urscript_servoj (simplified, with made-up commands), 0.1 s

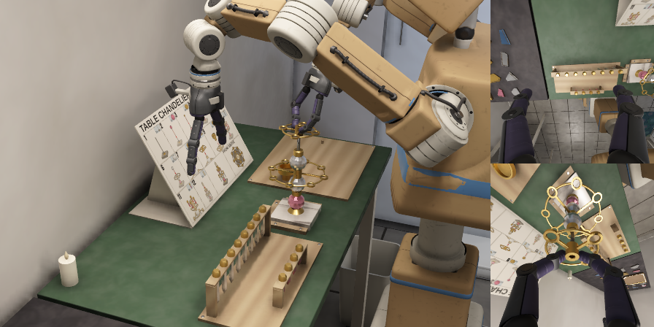R joints 114 27 -100 121 -62 1 47, 381 -87 256, 26 33 -91, -77 64 2, 15, tips 0 -16 145, 0 15 145. L joints 133 16 -135 73 -74 48 -133, 461 278 334, 0 0 -100, 0 -100 0, 126, tips 0 75 146, 0 -74 147. Torso joints 598. Base. Camera -74 1383 934, 34 -82 -45, -93 -38 0
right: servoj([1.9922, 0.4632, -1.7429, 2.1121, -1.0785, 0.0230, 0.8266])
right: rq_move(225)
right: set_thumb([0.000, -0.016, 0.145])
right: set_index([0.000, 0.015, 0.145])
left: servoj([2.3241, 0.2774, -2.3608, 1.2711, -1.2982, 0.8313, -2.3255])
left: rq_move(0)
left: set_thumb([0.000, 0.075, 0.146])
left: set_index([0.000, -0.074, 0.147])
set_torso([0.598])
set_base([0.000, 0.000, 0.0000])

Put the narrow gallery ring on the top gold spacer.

right: servoj([2.0006, 0.4515, -1.7776, 2.1001, -1.0504, 0.0272, 0.8138])
right: rq_move(255)
right: set_thumb([0.000, 0.004, 0.136])
right: set_index([0.000, -0.015, 0.130])
left: servoj([2.3265, 0.2761, -2.3620, 1.2696, -1.2998, 0.8343, -2.3276])
set_torso([0.597])
set_base([0.000, 0.000, 0.0002])
